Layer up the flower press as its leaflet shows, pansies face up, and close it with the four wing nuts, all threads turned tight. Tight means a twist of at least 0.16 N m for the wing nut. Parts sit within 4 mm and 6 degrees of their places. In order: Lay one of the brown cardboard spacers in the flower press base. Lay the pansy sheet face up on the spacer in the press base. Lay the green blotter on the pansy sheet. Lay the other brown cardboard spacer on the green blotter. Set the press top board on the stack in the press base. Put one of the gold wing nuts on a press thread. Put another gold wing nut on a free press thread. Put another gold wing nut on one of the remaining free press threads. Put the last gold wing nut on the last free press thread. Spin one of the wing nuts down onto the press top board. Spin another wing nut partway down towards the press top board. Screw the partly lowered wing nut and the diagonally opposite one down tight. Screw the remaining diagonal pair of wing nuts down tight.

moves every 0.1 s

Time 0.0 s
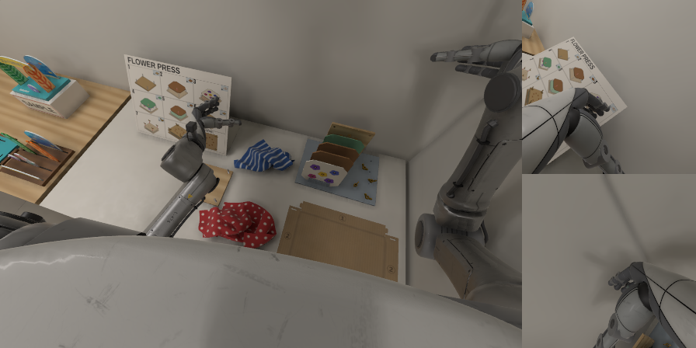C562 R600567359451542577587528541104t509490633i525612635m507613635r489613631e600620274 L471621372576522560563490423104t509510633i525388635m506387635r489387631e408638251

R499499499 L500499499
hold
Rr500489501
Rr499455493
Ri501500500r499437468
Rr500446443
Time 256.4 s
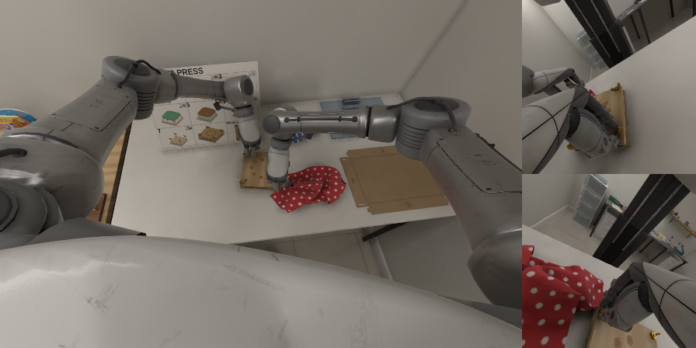C562 R514669334500600500481500402005t517539634i524555634m509565637r489547561e580579318 L486669367500600500466500594005t516462634i525435637m507447633r489453560e428577344

R502488499500494500500t500499500i500501500m501503500 L501487500501494500500t500501500i499497500m499501498
R500483499t499495500i501506500m501505500r500499501 L501482499t499505500i499495500m500496499r500501501
R499479499t499496500i501509501m499501499r500498505 L500479499500498499500t499504500i500498499m500490501r500502505
R503477493500499500500i501508502m498499499r500499506e507484504 L498477493i501500499m500489503r500501506
R507477485t499496500i501509501m498501498r500499506 L495476485t499504500i501499499m500489503r500501506
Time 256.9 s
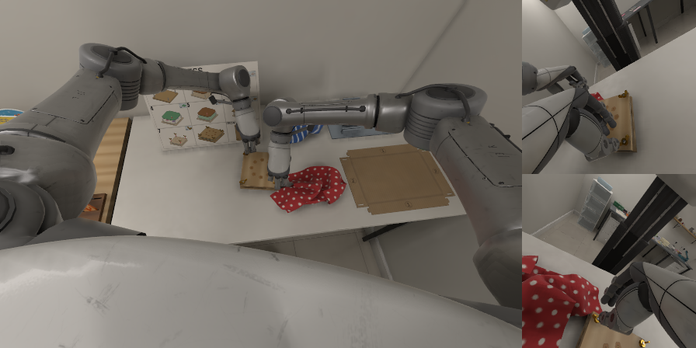C562 R514661333500600500485500401014t516535634i525563634m509568636r489545565e582573319 L485661367500600500462500592015t516466634i525432636m507439633r489455565e421571345

R509476479t499493500i500510501m498505499r500499505 L493475478t499506500i500495499m500489502r500501505
R510475476t498490500i500512500m499509499r500498504 L492475476t498509500i500491500m500488501r500502504
R510475475t498489500i500512500m500511500r500499503 L492475476t498510500i500490500m500488501r500501503
R510476476t498489500i500511500m500511500 L491475476t498511500i500489500m500488500
R509478479t498489500i500511500m500511500 L492477478t498511500i500489500m500489500r500500501
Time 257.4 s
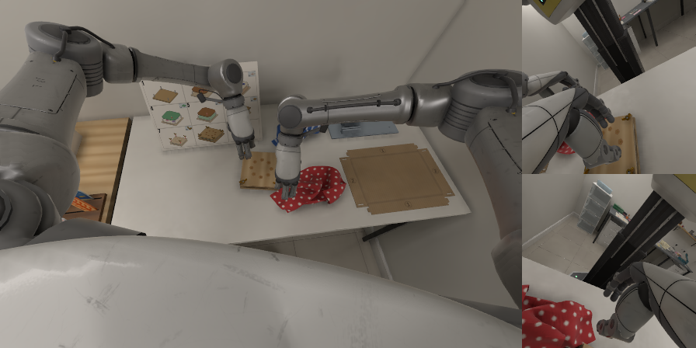C562 R519647320500600500486500401045t514520634i525581635m507582635r489543571e593565318 L480647354500600501462499592045t514480634i525418635m507419635r489456571e408561343

R508480482t498489500i500511500m500511500 L493480481t498511500i500489500m500489500
R506485486t498489500i500511500m500511500 L495485486t498511500i500489500m500489500
R504491490t498489499i500511500m500511500 L497490490t498511500i500489500m500489500
R503495495t498489499i500511500m500511500 L499495494t498511500i500489500m500489500
R502498497500500500500t498489500i500511500m500511500 Lt498511500i500489500m500489500
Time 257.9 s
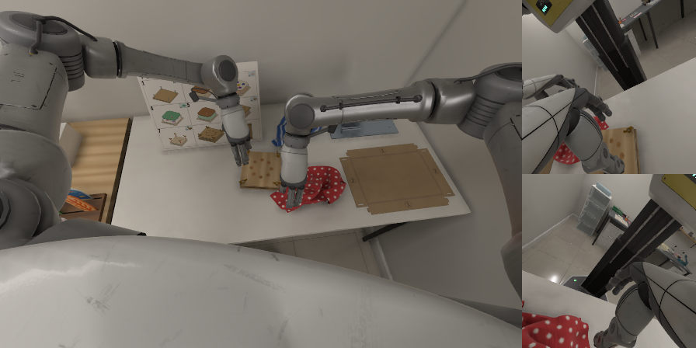C562 R522641315500600500486500401080t511503633i526599635m507599635r489544571e599561316 L478641349500600500462500592080t511497634i525401636m507402635r489457571e402556342

R501499499t498489500i500511500m500511500 Lt498511499i500491500m500489500
Rt498490500i500511500m500511500 L501499499t498511499i500490500m500489500
R500499499t499492499i500505500m500508500 Lt499508499i500495500m500491500
Ri500503500 Li500496499
Ri500502500 Li500498500
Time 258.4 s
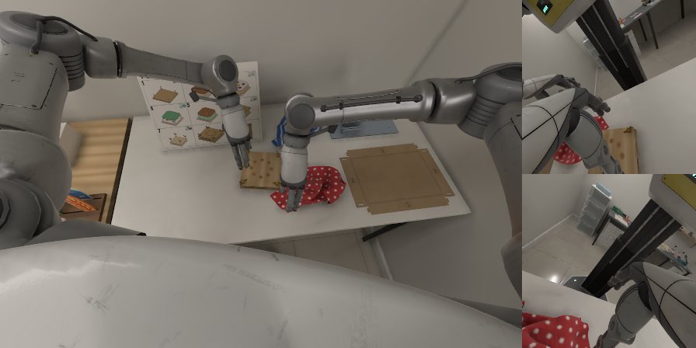C562 R522641315500600500486500401104t509490633i526610635m507612635r489544571e599561316 L478641349500600500462500592104t509510633i525390635m507388635r489457571e402556342

hold
hold
hold
hold
hold
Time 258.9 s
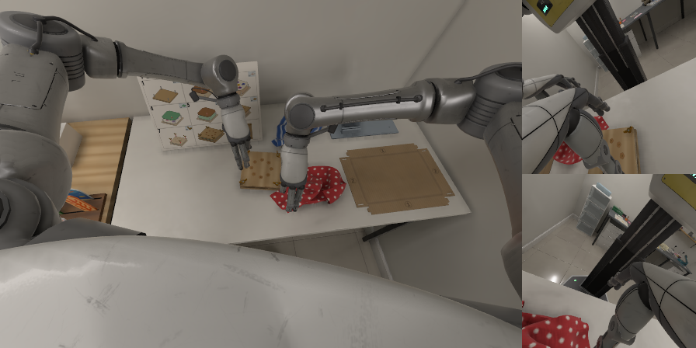C562 R522641315500600500486500401104t509490633i526611635m507612635r489544571e599561316 L478641349500600500462500592104t509510633i526388635m507388635r489457571e403556342

hold
hold
hold
hold
hold
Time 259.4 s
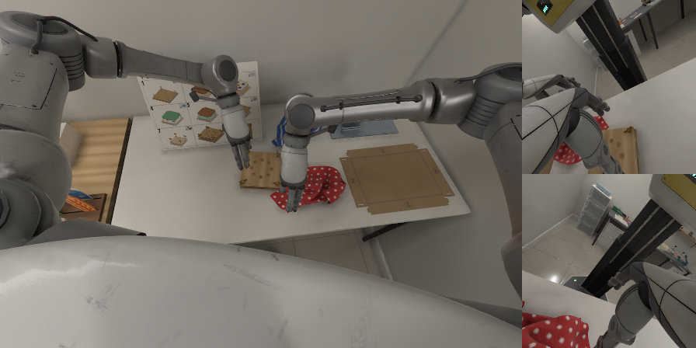C562 R522641315500600500486500401104t509490633i526611635m507612635r489544571e599561316 L478641349500600500462500592104t509510633i526388635m507388635r489457571e403556342

done
